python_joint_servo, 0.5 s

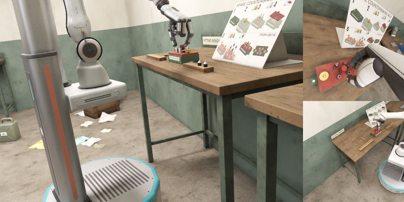R joints 15 -12 123 -46 59 49, 482 -179 962, -3 10 -100, 44 -89 -10, 32, tips 21 40 177, 34 94 178, 9 94 177, -14 58 93, -30 55 84. Torso joints 400. Base. Camera -375 -1227 1058, 50 82 -28, 83 -55 -11
arm.servo_j([0.261, -0.206, 2.143, -0.796, 1.030, 0.856])
arm.gripper.move(0.032)
arm.move_thumb(0.021, 0.040, 0.177)
arm.move_index(0.034, 0.094, 0.178)
arm.move_middle(0.009, 0.094, 0.177)
arm.move_ring(-0.014, 0.058, 0.093)
arm.move_little(-0.030, 0.055, 0.084)
torso.move(0.400)
base.move(0.000, 0.000, 0.000)

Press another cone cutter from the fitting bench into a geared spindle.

arm.servo_j([0.491, -0.283, 2.156, -0.537, 0.866, 0.378])
arm.move_ring(-0.014, 0.057, 0.093)
arm.move_little(-0.030, 0.056, 0.084)
